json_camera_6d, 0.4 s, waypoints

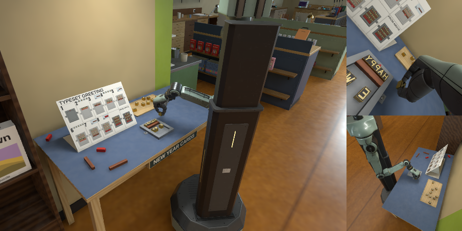R -86 -24 1518, 4 73 68, -80 -38 46, 9, tips 19 36 149, 21 75 150, 8 54 75, -13 51 67. Base. Camera 835, 4 -86 -51
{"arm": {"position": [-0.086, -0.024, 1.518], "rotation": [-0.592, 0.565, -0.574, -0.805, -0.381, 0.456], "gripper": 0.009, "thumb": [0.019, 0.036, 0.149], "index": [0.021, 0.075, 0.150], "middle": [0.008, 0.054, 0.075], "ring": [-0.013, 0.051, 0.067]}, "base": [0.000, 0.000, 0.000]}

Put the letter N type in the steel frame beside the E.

{"arm": {"position": [-0.066, 0.019, 1.459], "rotation": [-0.682, 0.521, -0.512, -0.727, -0.413, 0.548], "gripper": 0.000, "thumb": [0.021, 0.049, 0.145], "index": [0.023, 0.062, 0.146], "middle": [0.008, 0.054, 0.075], "ring": [-0.013, 0.051, 0.067]}, "base": [0.000, 0.000, 0.000]}
